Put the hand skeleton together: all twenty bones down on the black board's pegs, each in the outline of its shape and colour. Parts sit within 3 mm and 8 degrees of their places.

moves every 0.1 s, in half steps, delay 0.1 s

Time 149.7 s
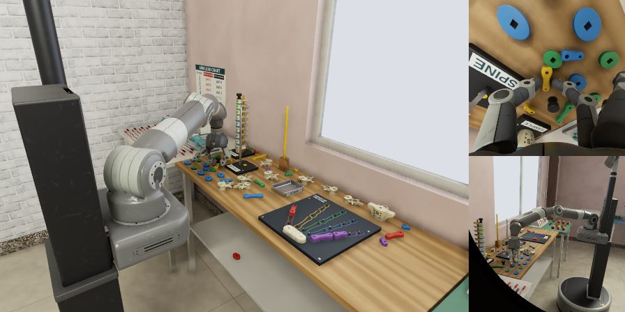C522 R477654613500599511404497529018t500478676i530625657m500519678r470624657e465560510

Rt500505500m500494500
Rt500505500m500494500
Rt500501500m500498499
Rt500502499i500497503m500496498r500497503
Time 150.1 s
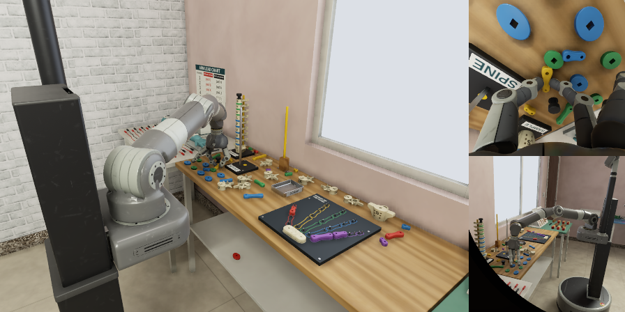C522 R477654613500599511404497529009t500482676i530625657m500514679r470624657e465560510

Ri500493506r500494505
Rt500504499m500494498r500493506
R498500499i500496503r500496503
R498496499i500496503r500495503
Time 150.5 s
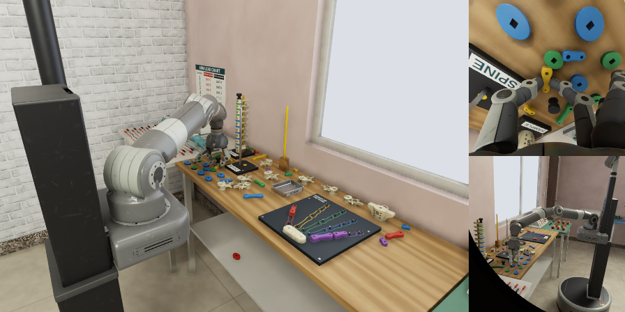C522 R477654613500599511404497529008t500482676i530618662m500514678r470618662e465560510

R498488499i500496503r500496503
R501482498
R501484498i500497502r500498502
R500492500
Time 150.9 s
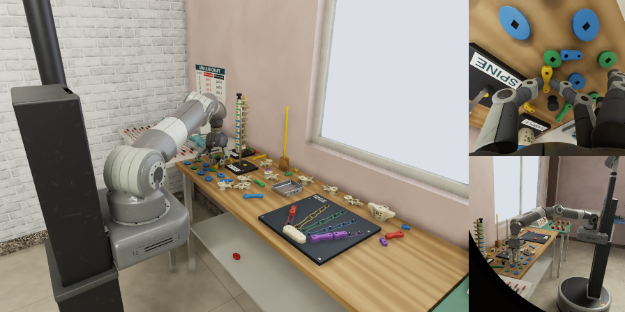C522 R476651613500599511404497529008t500482676i530614665m500514678r470615665e465558510

hold
hold
R503488497500502500500
R508476492
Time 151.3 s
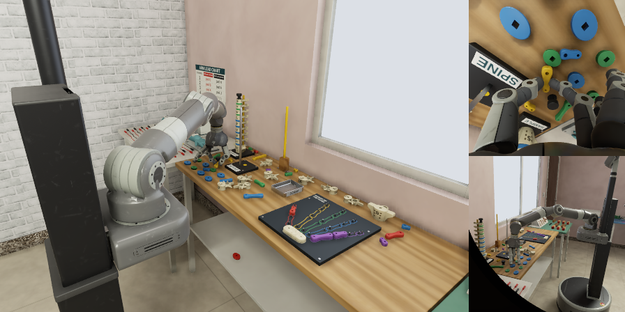C522 R477650613500599511405497530008t500482676i530613666m500514678r470613666e465557510

R521464474500504500500
R538464455500506500500
R558472433500508500500
R569486416498510499500
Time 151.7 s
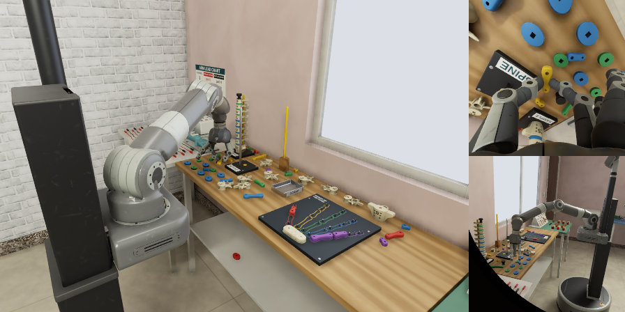C522 R483644606501599512406497533008t500482676i530613666m500514678r470613666e469547506

R577496408498512499500
R579498407499512502500
R578500405499510502500
R578500405498510499500
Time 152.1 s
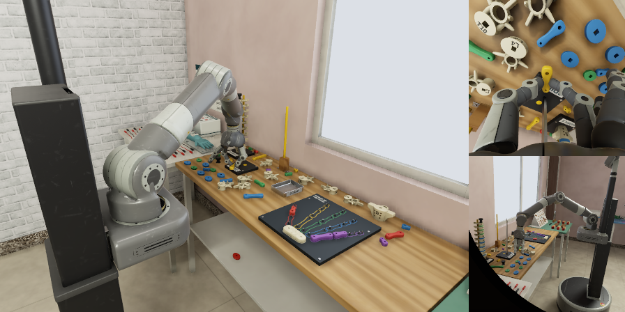C522 R502643583502599511409497541008t500482676i530613666m500514678r470613666e483528489

R578500407498512499500
R579498407499512502500
R580498407499510502500
R580500407498510499500
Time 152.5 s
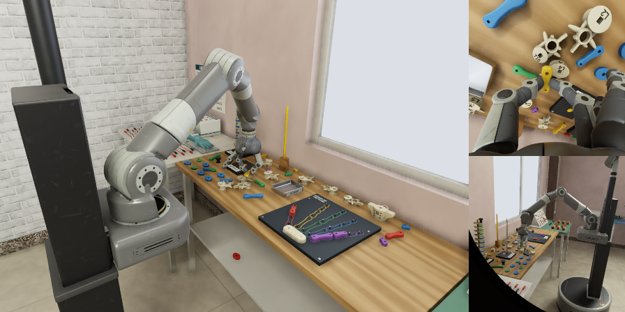C522 R519643562502599511413496549008t500482676i530613666m500514678r470613666e491520476

R578500407498512499500
R578500407498512499500
R580500407500512500500
R580500407499512502500
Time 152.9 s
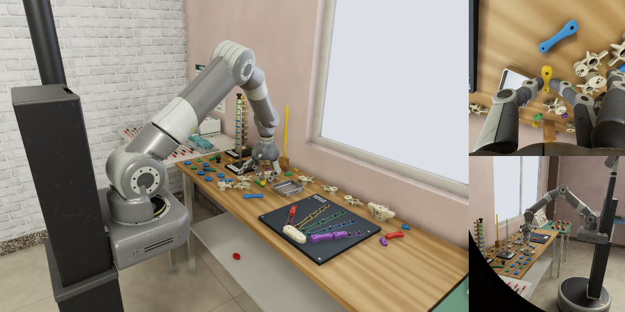C522 R536643542504599511418497557008t500482676i530613666m500514678r470613666e497515464

R578500405497510501500
R578500407498510499500
R579500407498512499500
R579500407498512499500
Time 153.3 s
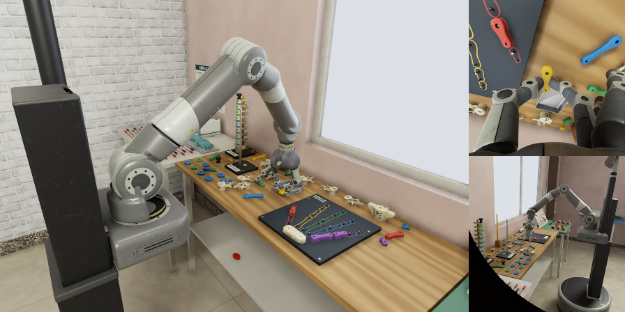C522 R554643521504599510423497563008t500482676i530613666m500514678r470613666e503514452

R580500407500512500500
R574502410500510500500
R566508419500510500500
R555516436498508499500
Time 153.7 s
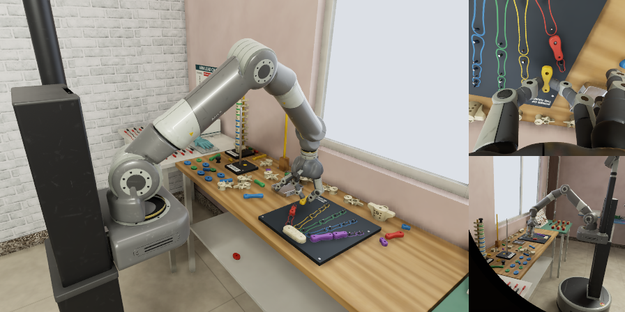C522 R570644502505599510428497569008t500482676i530613666m500514678r470613666e508516442

R536518461498506499500
R517516481
R508508492
hold
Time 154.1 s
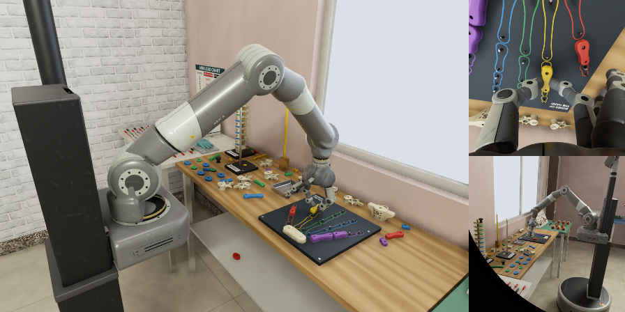C522 R575647496505599509430497571008t500482676i530613666m500514678r470613666e511518440

hold
hold
R498500499501500498500
R496502498
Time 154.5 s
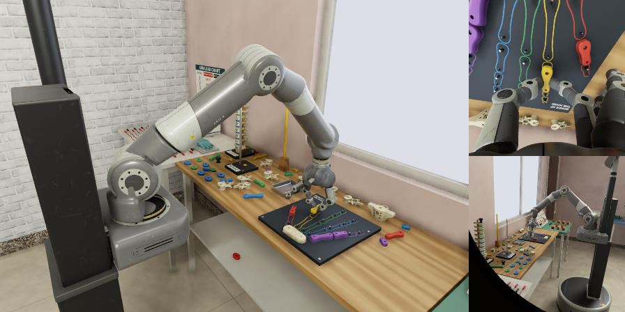C522 R575647496506599509430498571008t500482676i530613666m500514678r470613666e511518440

R498504499
R500506500502500501500
R499510502
R500512500
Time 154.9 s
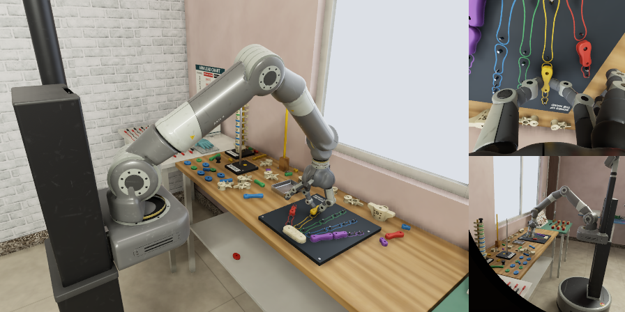C522 R575648496506599510430497571008t500482676i530613666m500514678r470613666e511518439

R500512500
R500510500
hold
hold
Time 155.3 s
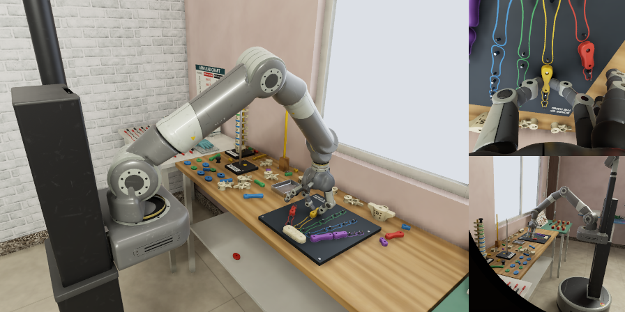C522 R575650496506599510430497571008t500482676i530613666m500514678r470613666e512519440

Rt500503499m500497499
R500498500t500501500m500499500
R500496500t500499500m500501500
R500494500t500498500m500502500
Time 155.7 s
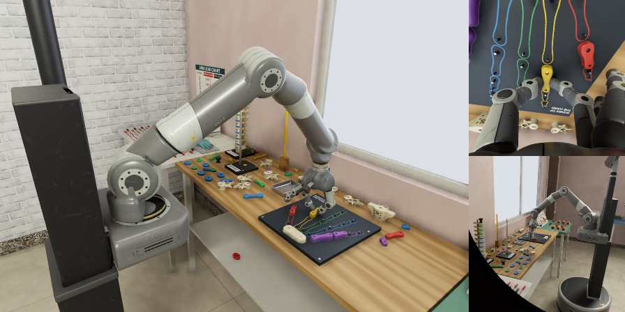C522 R575650496506599510430497571010t500482676i530613666m500515679r470613666e512519440

R497488503500504500500t500496500m500503500
R494478510500508500500t500500499m500499500
R480468528499524502500t500496500i500504497m500504500r500504497
R464466550498542504500i500507494m500505499r500507494
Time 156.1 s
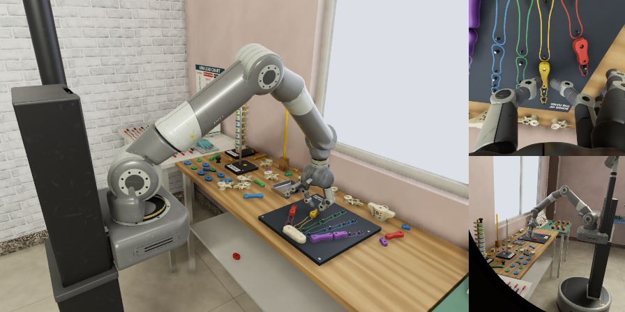C522 R574646498506599510434497575013t500480676i530613666m500516679r470613666e510518440

R446476579498558504500t500497500i500509493r500509493
R432490597498570504500i500507494r500507494
R424496605500576506500i500505496m500501500r500505496
R423498607500578506500
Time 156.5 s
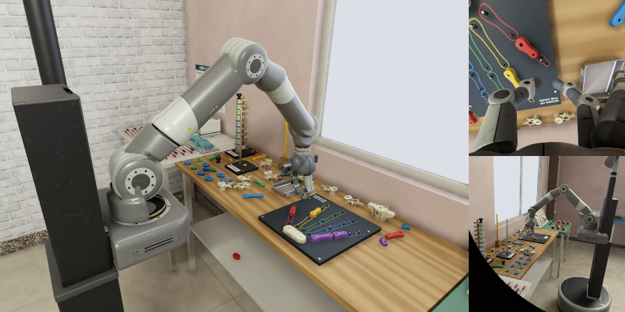C522 R561642516507600506475496597021t500477676i530622659m500521678r470623659e502514454

R425500608500576504500i500502499r500503497
R424500609503576503500r500502498
R423500607505578504500
R425500603505576504500r500503497
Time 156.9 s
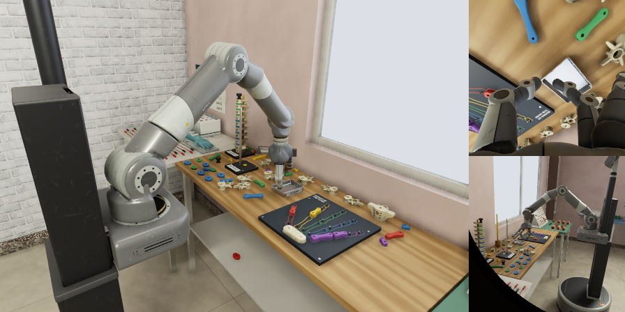C522 R542642542505600503541495591021t500477676i530625657m500521678r470622659e488517476

R432502597503572503500
R439506585504566502500
R458518560504548502500
R475530535504530502500
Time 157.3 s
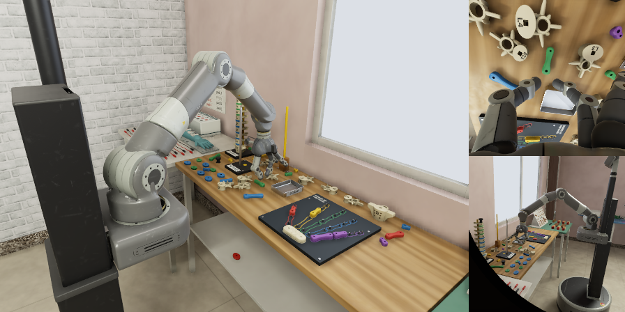C522 R529644560505600503578495562021t500477676i530625657m500521678r470622659e478523489

R491534516503514499500
R496526505503504499500
R498512499
R503504499
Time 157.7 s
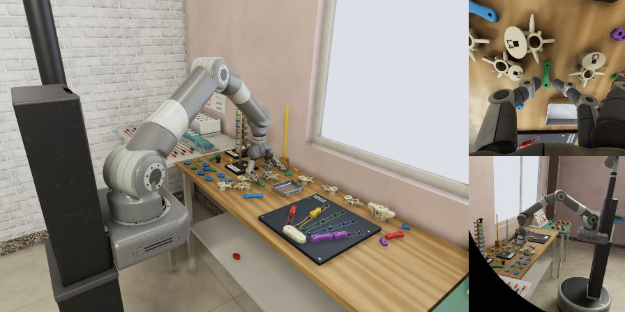C522 R528650562505600503582494556021t500477676i530625657m500521678r470622659e478527491

hold
hold
R501508498
R501518498
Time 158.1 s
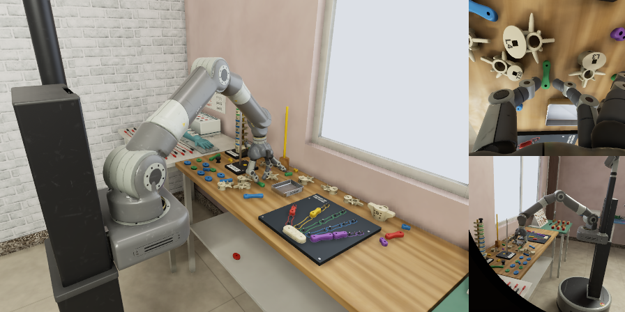C522 R528650562505600504582494557021t500477676i530625657m500521678r470622659e478527491

R501522498
R500516500t500505500m500496500r500502498
R500510500t500506500m500495500
Rm500495500
